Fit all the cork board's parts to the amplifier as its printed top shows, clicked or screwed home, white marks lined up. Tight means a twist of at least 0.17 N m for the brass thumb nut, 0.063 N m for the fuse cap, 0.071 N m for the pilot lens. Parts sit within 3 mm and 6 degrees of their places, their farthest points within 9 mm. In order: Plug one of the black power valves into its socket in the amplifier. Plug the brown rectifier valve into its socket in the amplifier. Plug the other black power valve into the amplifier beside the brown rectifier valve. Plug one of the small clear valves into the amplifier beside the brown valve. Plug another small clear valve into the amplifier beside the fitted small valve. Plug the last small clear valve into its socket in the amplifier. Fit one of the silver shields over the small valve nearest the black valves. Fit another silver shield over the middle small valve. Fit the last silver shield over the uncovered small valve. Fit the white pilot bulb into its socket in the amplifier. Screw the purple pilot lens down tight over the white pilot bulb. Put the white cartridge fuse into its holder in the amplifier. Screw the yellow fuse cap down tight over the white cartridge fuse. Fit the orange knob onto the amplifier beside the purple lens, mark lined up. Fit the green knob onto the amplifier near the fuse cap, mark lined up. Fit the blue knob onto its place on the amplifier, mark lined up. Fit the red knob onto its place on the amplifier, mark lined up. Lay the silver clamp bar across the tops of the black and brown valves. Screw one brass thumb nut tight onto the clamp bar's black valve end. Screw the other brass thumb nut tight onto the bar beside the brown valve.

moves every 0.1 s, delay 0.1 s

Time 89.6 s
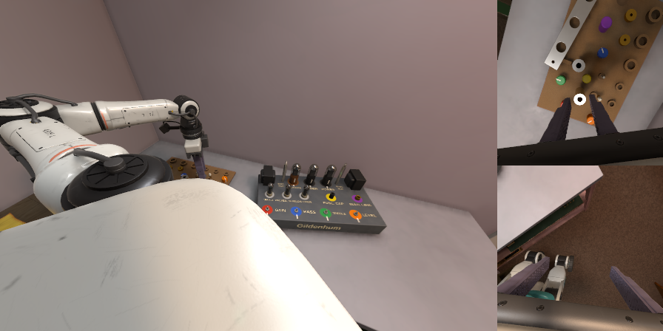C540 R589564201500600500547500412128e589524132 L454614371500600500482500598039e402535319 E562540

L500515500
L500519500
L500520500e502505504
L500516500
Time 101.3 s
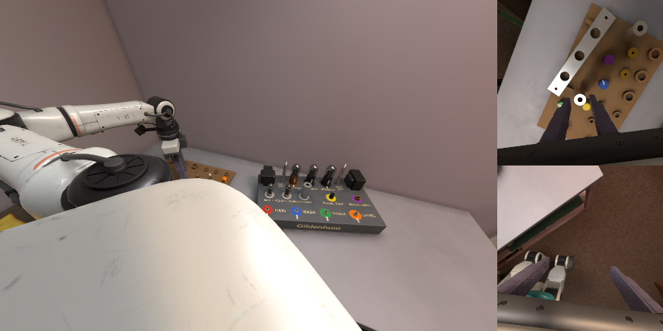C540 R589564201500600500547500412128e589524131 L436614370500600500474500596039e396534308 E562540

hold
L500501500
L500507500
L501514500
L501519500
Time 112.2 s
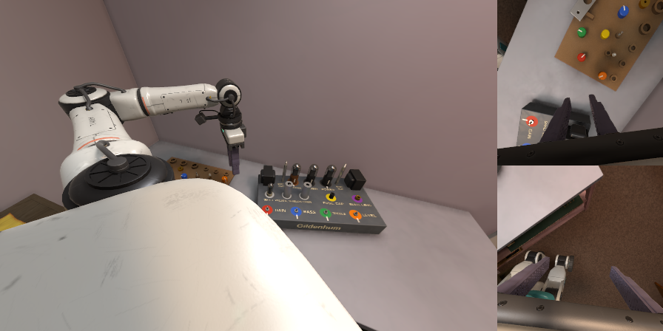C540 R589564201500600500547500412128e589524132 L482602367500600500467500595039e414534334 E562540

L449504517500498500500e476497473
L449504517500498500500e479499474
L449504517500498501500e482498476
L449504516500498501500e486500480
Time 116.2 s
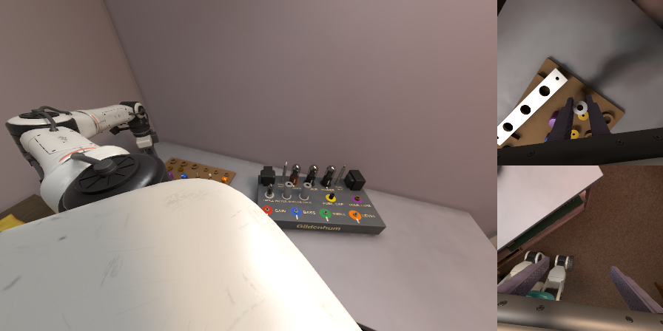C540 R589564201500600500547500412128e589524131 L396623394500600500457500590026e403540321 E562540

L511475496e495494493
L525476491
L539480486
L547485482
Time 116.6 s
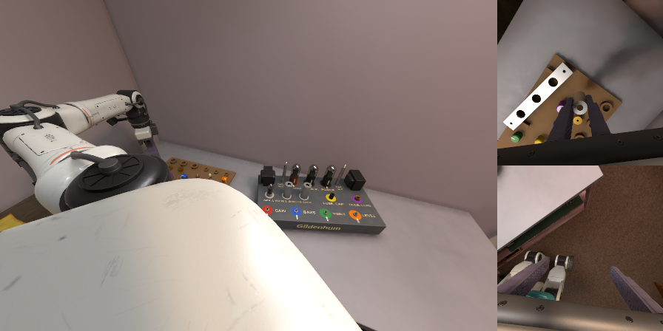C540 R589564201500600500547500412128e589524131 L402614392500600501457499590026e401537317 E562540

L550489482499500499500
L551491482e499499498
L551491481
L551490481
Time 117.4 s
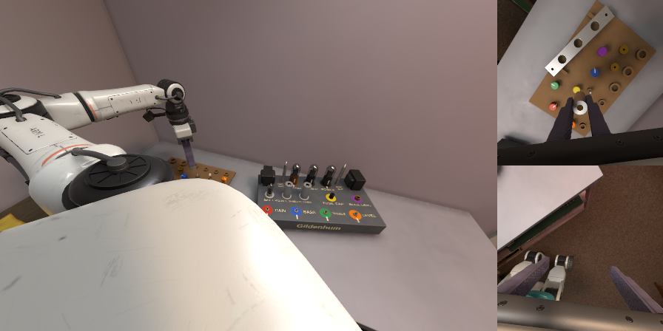C540 R589564201500600500547500412128e589524132 L446603377500600500457499590026e401532317 E562540

L551490481e514502522
L551491482
L551491482
L551492481
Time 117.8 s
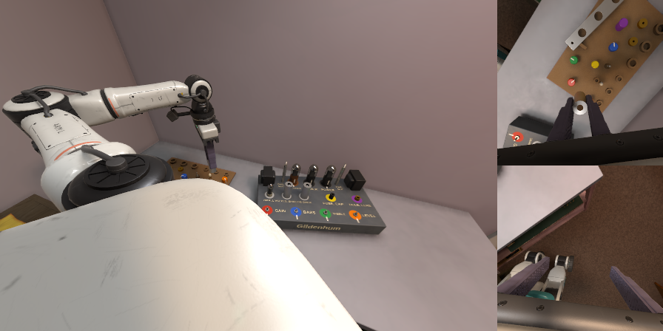C540 R589564201500600500547500412128e589524131 L472599368500600500457500590026e410534330 E562540

L551491482
L551490482
L551491482
L551492482
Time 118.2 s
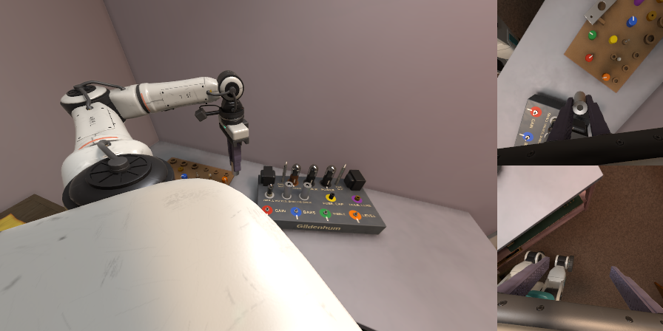C540 R589564201500600500547500412128e589524131 L494595359500600500457500590026e425536343 E562540

L550493482
L545498483500499500500
L538503486
L525509492
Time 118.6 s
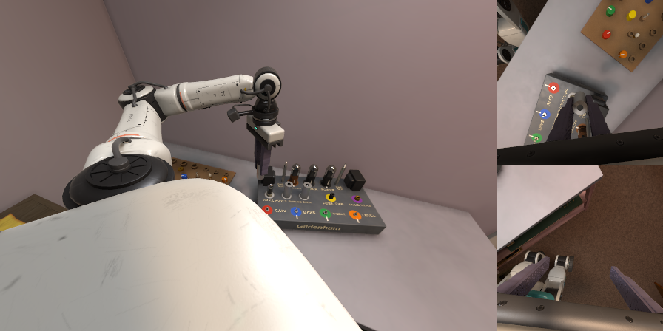C540 R589564201500600500547500412128e589524131 L513593353499600500457500590026e440538351 E562540

L511512497
L503508499
hold
L500500500
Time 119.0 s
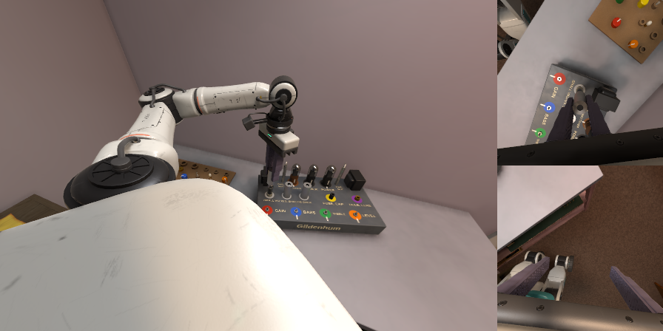C540 R589564201500600500547500412128e589524131 L520597350500600500456500590026e446540353 E562540

hold
hold
L500502500
L500504500
L500506500
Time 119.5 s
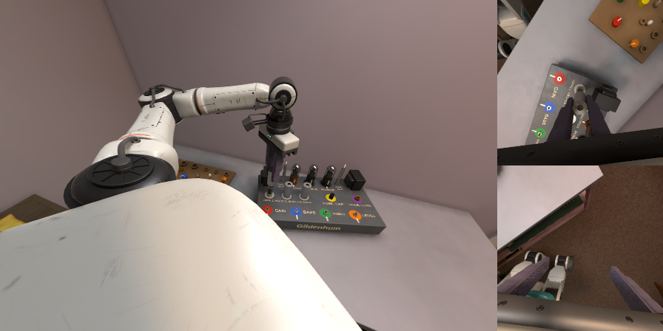C540 R589564201500600500547500412128e589524131 L520598350500600500456500590026e446540353 E562540

L500507500
L500511500
L500516500
L500519500
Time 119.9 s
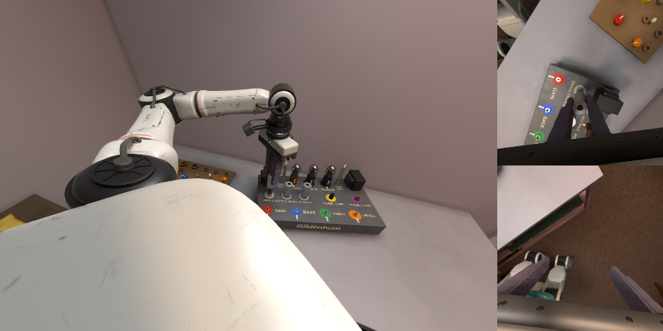C540 R589564201500600500547500412128e589524131 L520603350499600500456500590026e446541353 E562540

L500519500
L500516500
L500513500
L500510500
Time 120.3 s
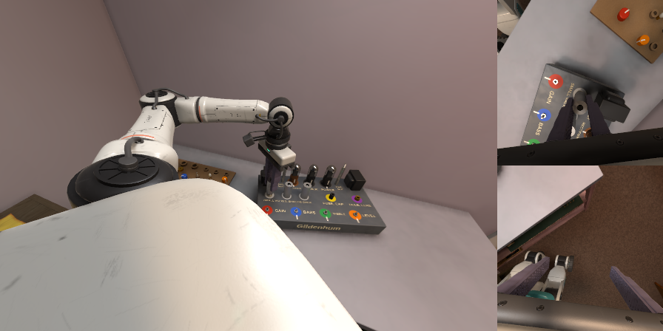C540 R589564201500600500547500412128e589524131 L520609350500600500456500590026e446541353 E562540

L500508500
L500508500
L499508500
hold
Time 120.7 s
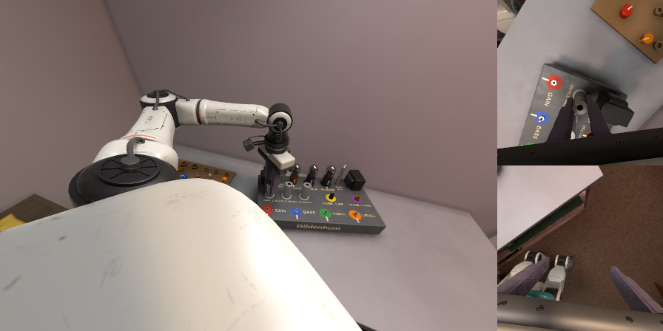C540 R589564202500600500547500412128e589524132 L520612351500600501456500590026e446542354 E562540

hold
L499510500
L499512500
L499513501
hold
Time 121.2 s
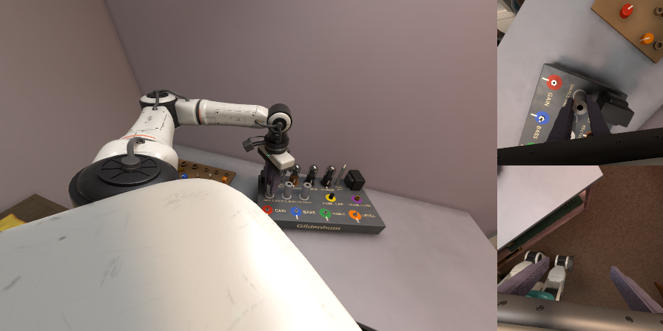C540 R589564202500600500547500412128e589524132 L520612351500600501456499590026e446542354 E562540

L499512501
hold
L499511501
L499509501
L500506501
L500503501
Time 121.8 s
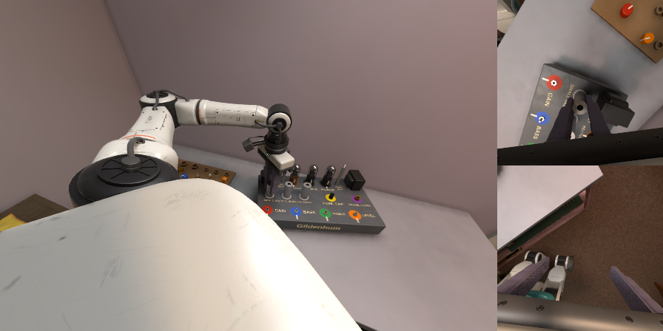C540 R589564202500600500547500412128e589524132 L520613351500600500457500590026e445542354 E562540

L500501501
L500499501
L500498501
hold
hold
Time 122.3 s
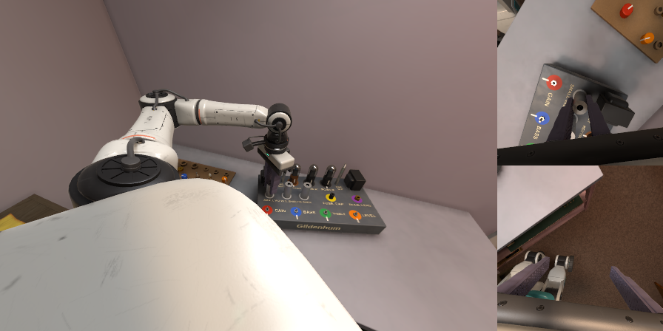C540 R589564201500600500547500412128e589524131 L520612350500600500457500590026e445542353 E562540

L500502501
L500505501500500500510
L500503501500500500508
L500501501
hold
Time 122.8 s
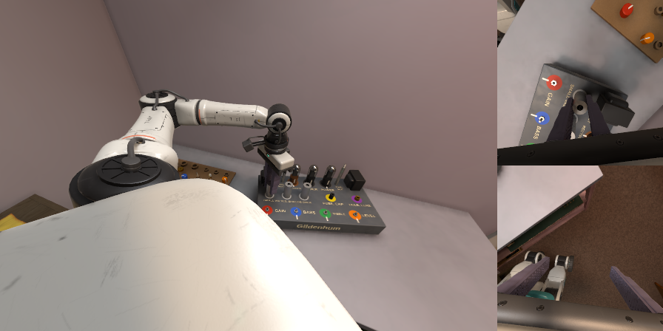C540 R589564201500600500547500412128e589524132 L520613350500600500457500590032e445542353 E562540

hold
L500499499
hold
hold
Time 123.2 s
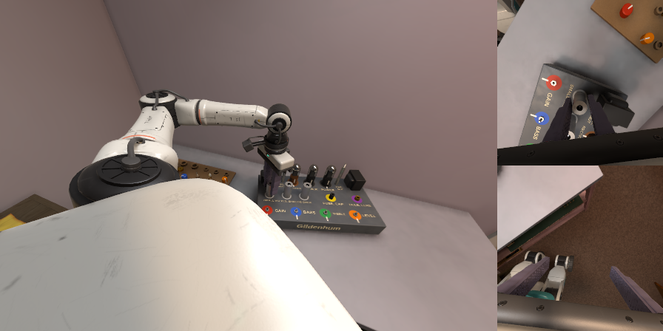C540 R589564201500600500547500412128e589524131 L520613350500600500457500590034e445542353 E562540

hold
L500493500
L500485500
L500476500
L498472501500500500490
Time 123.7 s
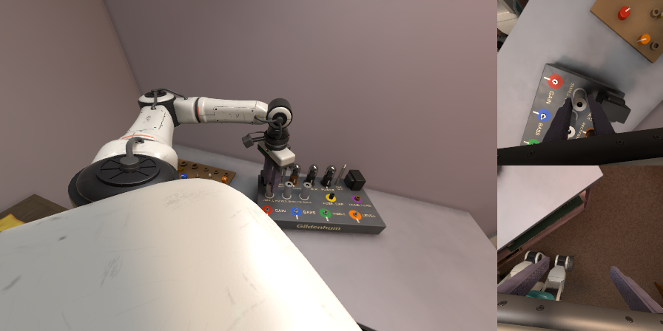C540 R589564201500600500547500412128e589524131 L520606350500600500457500590034e445541353 E562540

L490477506
L479486512
L466497518
L457506523e462493483
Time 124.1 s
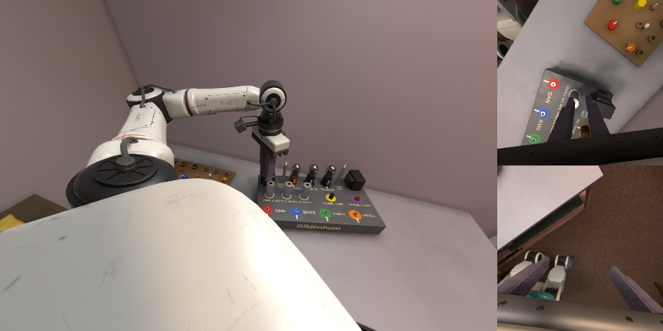C540 R589564201500600500547500412128e589524131 L511600355501600500456500590024e436538350 E562540

L454511525e462494480
L454512526500499501500e464493478
L453513526e469492478
L453514526e472492478
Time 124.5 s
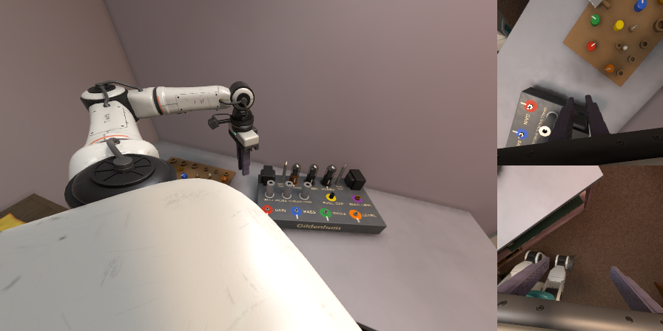C540 R589564201500600500547500412128e589524132 L491604366500600500456500590024e420534340 E562540

L453513526500499500500e476494479
L453513526e480495481
L454515525e485495484
L456517524e489498488
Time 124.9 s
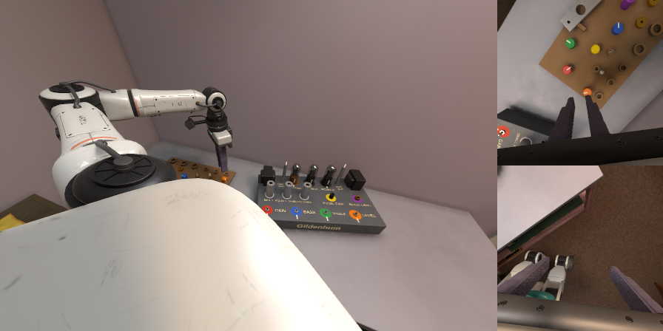C540 R589564201500600500547500412128e589524132 L470611378500600500455501589024e412532332 E562540

L463520521
L473523516
L485522508
L495517503
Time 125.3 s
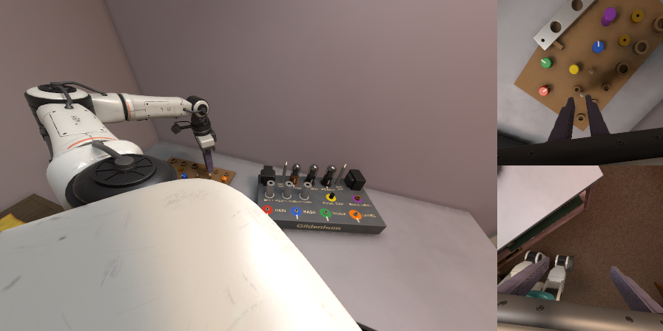C540 R589564201500600500547500412128e589524131 L458620384500600499455501589024e410532330 E562540

L499509501
hold
hold
L501507500
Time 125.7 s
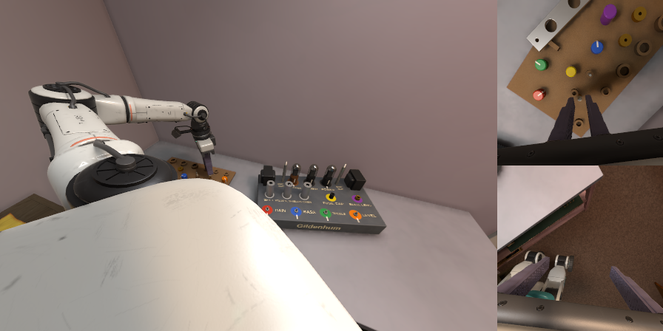C540 R589564201500600500547500412128e589524131 L457622385500600500455500589024e411532331 E562540

L500514500
L500514500
L500510500
L500505500
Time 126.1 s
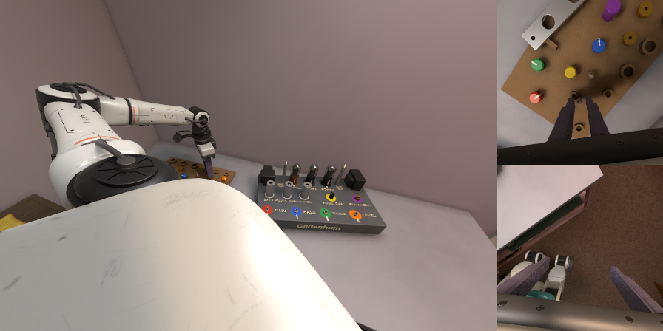C540 R589564201500600500547500412128e589524131 L457628385500600500455500589024e412532332 E562540

hold
hold
L500500500500500500476
hold
hold
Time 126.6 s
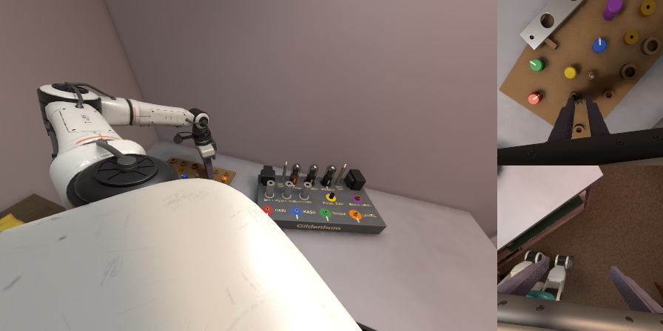C540 R589564201500600500547500412128e589524132 L457628385500600500455500589013e412532332 E562540

hold
hold
hold
L500494500
L500485500
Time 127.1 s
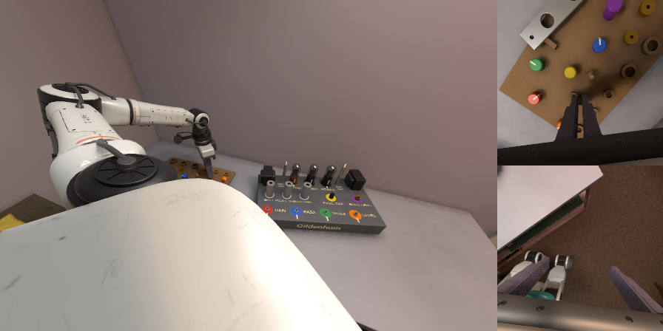C540 R589564201500600500547500412128e589524131 L457627385500600500455500589009e412532332 E562540

L499473500
L500462500e493499492
L500455499e494500493
L501454500e496499495
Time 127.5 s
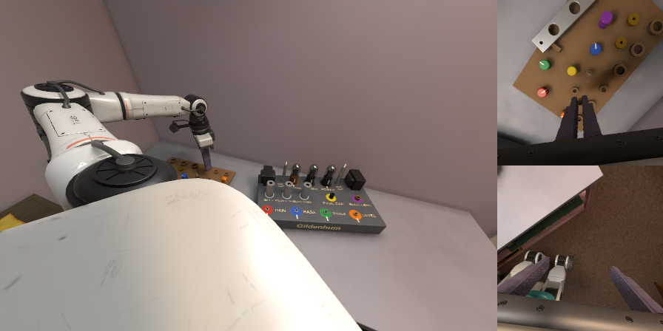C540 R589564201500600500547500412128e589524132 L457612385500600500455500589009e409531329 E562540

L503460499
L508468497
L522476494
L536481490
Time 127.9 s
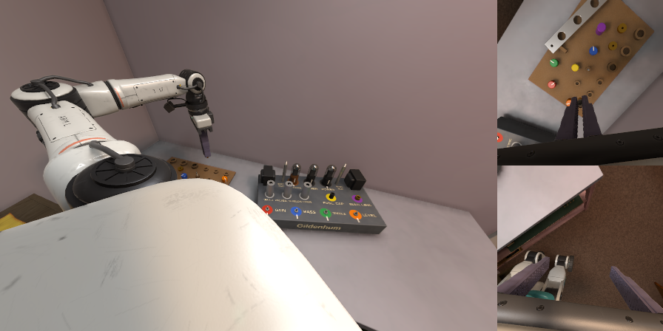C540 R589564201500600500547500412128e589524132 L462597383500600500455500589009e410530329 E562540

L545487487
L549491486
L550493486
L551493486
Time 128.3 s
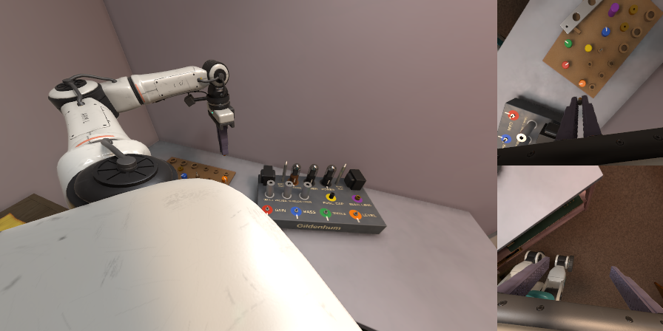C540 R589564201500600500547500412128e589524132 L483592378500600500455500589009e419532339 E562540

L551493485
L550494485
L550494486
L550493486
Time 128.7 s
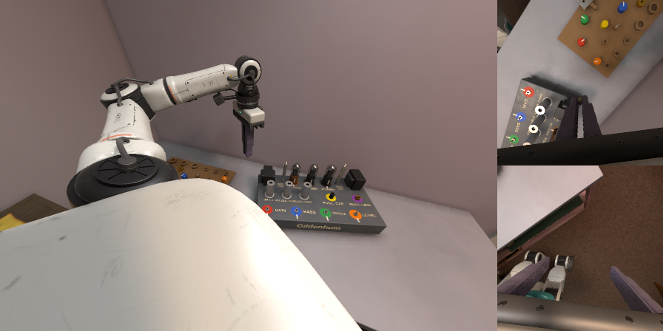C540 R589564201500600500547500412128e589524132 L505589371500600500455500589009e436537349 E562540

L551493486
L551493486e547505514
L550493486e548501511
L550493486
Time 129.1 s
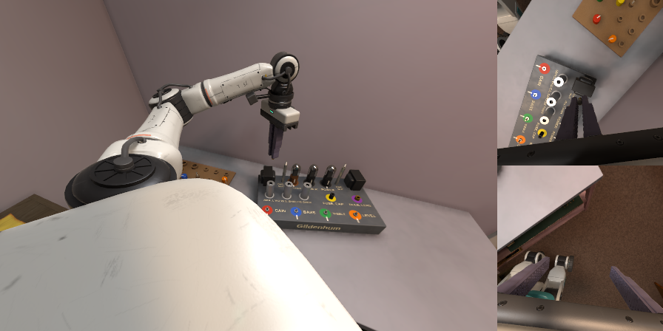C540 R589564201500600500547500412128e589524131 L528586365499600500455500589009e457540356 E562540

L550493486
L550493485
Re500499500 L550493485e546487496
L550493486e545481493
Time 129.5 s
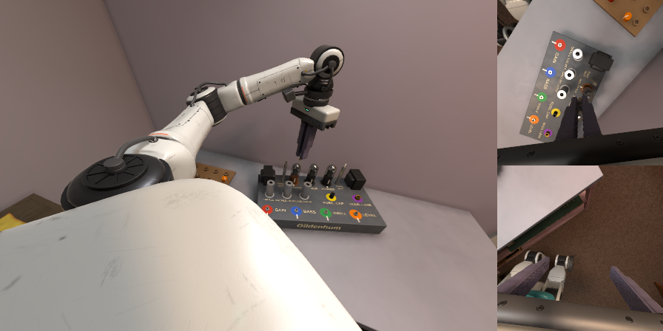C540 R589563201500600500547500412128e589524132 L547583359499600500455500589009e474540356 E562540

L551493486e547485489
L551494486e547485485
L551493486e547484481
L550492486
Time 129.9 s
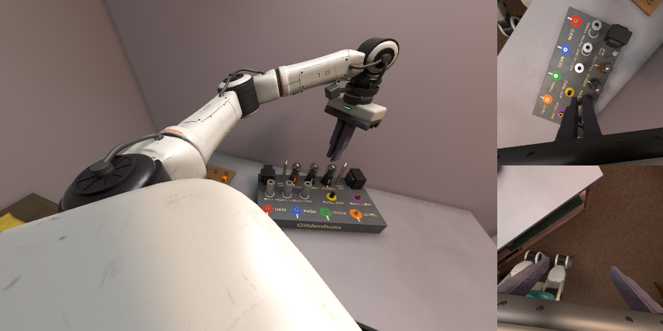C540 R589563201500600500547500412128e589523132 L572579352499600500455500589009e501530349 E562540

L550495486
L549498486
L542503488
L533509491
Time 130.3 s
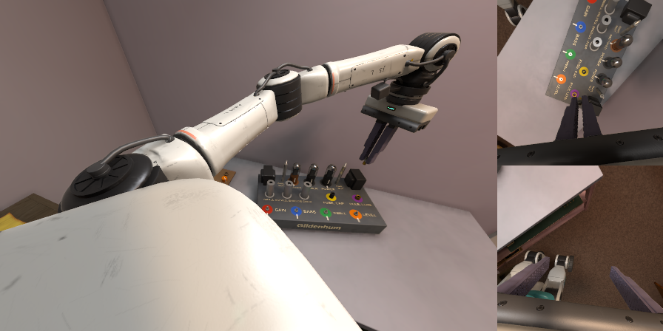C540 R589563201500600500547500412128e589524132 L591577347499600500455500589009e517527338 E562540

L520520495
L509530498
L503541501
L500548501
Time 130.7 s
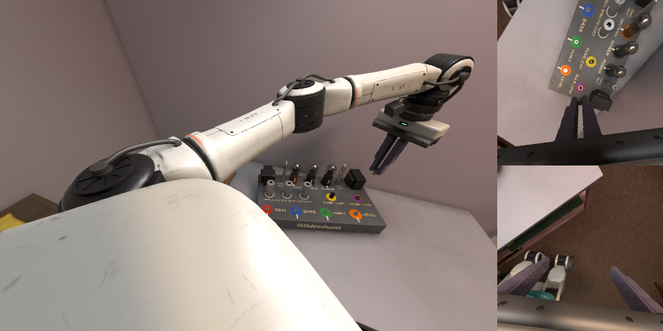C540 R589563201500600500547500412128e589524132 L599590345500600500455500589009e526533331 E562540

L499548500
L500541500
L500529500
L500519500
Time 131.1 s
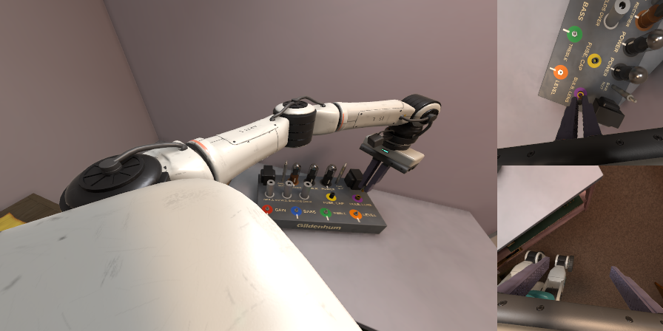C540 R589563201500600500547500412128e589524132 L599607345500600500455500589009e525540332 E562540

L500509500
hold
hold
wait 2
L500502501
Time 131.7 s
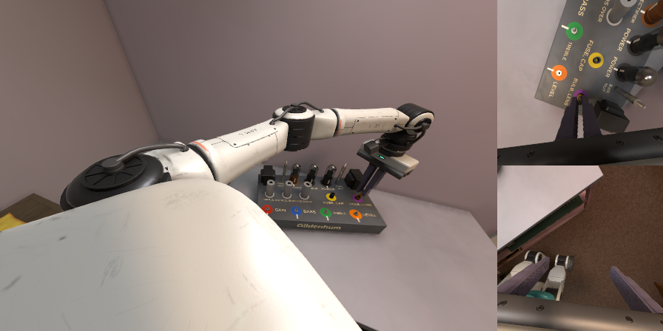C540 R589563201500600500547500412128e589524132 L599610345500600500455500589009e524543332 E562540

L500504502
L500506501
L500507500
L500508500
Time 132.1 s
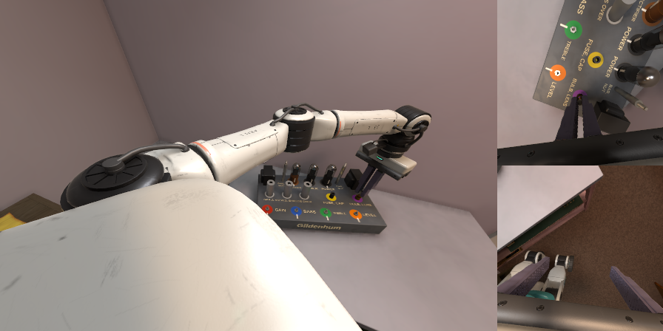C540 R589563201500600500547500412128e589524132 L599613345500600500455500589009e525544332 E562540

L500508500
L500508500
L500508500
L499509500
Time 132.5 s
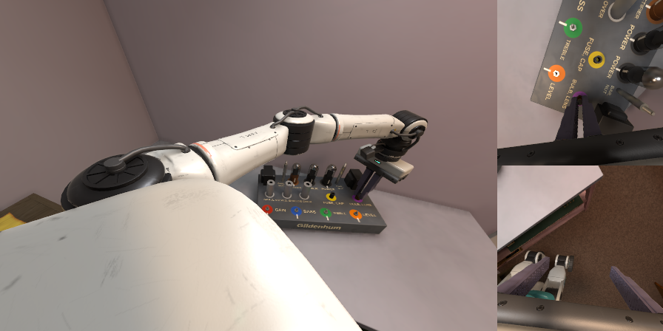C540 R589563202500600500547500412128e590524132 L599615346500600500455500589009e525545332 E562540

L499512500
hold
hold
L499515500
L498517500
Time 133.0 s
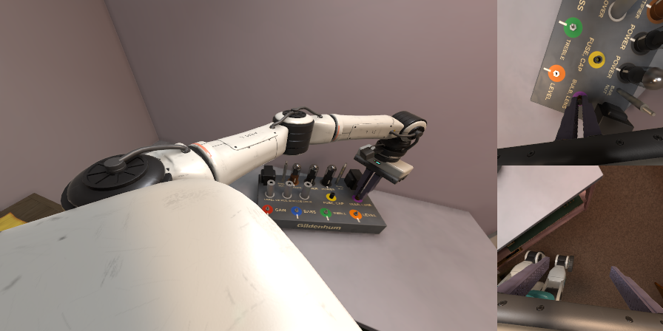C540 R589563202500600500547500412128e590524132 L599615346501600501455500589009e525545333 E562540

L498517500
hold
hold
L498515500
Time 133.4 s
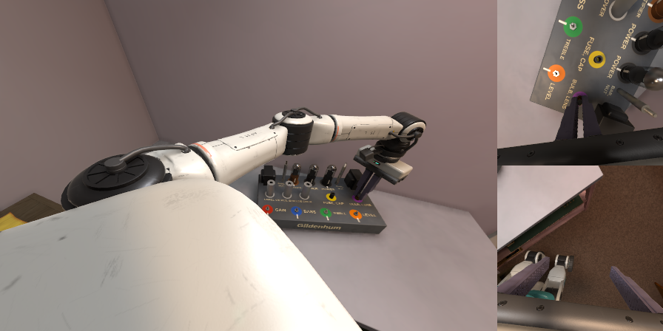C540 R589563202500600500547500412128e590524132 L599616346501600501455500589009e525546333 E562540

L498514500
L499511500
L499507500
L500504500
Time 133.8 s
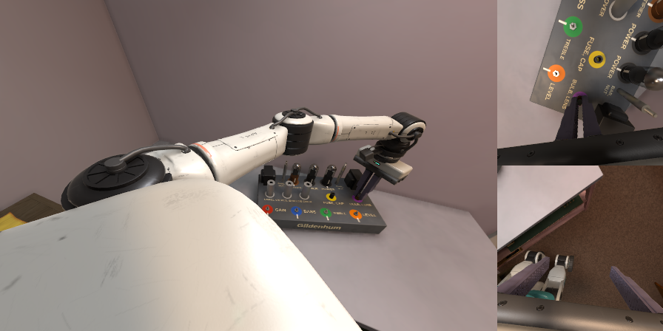C540 R589563202500600500547500412128e590524132 L599616346501600501455500589009e525545332 E562540

L500501500
L500499500
L500498500
hold
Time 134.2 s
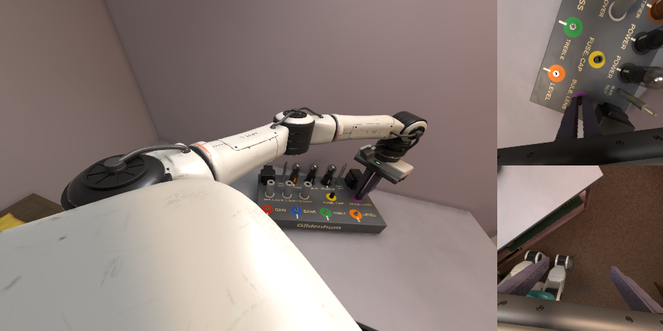C540 R589563201500600500547500412128e589524132 L599615345500600500455500589009e525545332 E562540

hold
hold
L500501501
L500502500500500500510
L500502500500500500509
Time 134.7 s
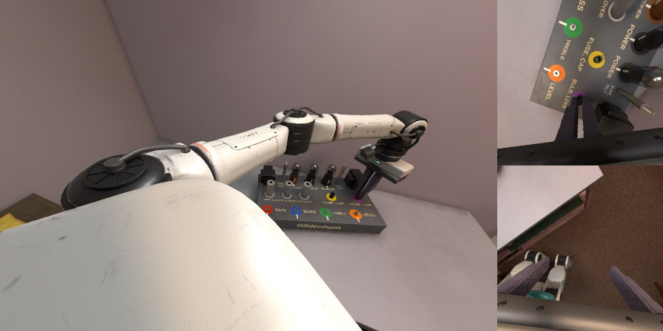C540 R589563201500600500547500412128e589524132 L599615345500600500455500589009e525545332 E562540

hold
hold
hold
hold
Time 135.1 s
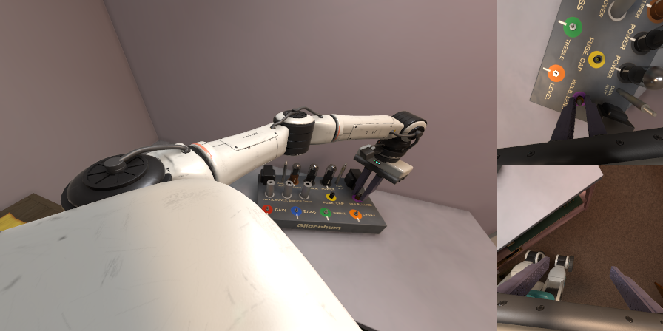C540 R589563201500600500547500412128e589524132 L599616345500600500455500589018e525545332 E562540

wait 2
L500495500
L500489500
L500487500
L500490500
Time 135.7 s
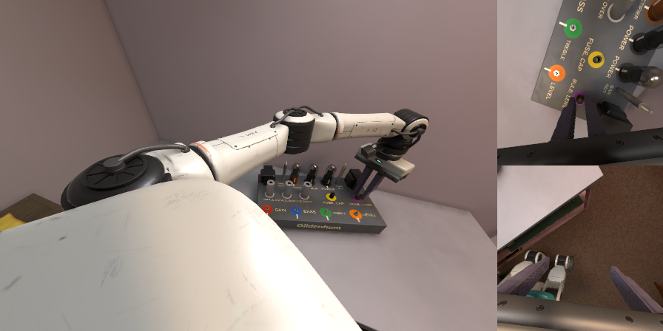C540 R589563201500600500547500412128e589524132 L599613345500600500455500589018e525543332 E562540

L500495500
hold
L500500500
L500500500500500500482
hold
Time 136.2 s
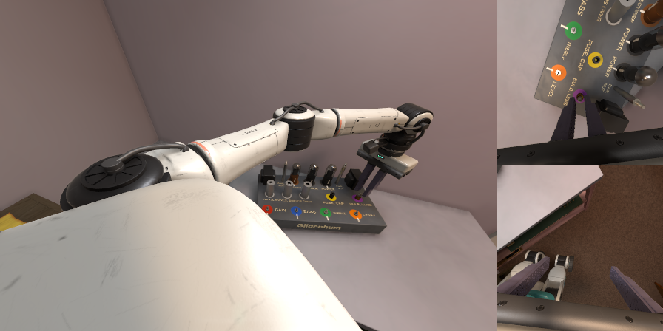C540 R589563201500600500547500412128e589524132 L599611345500600500455500589018e525543332 E562540

hold
hold
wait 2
L500501500
L500503500
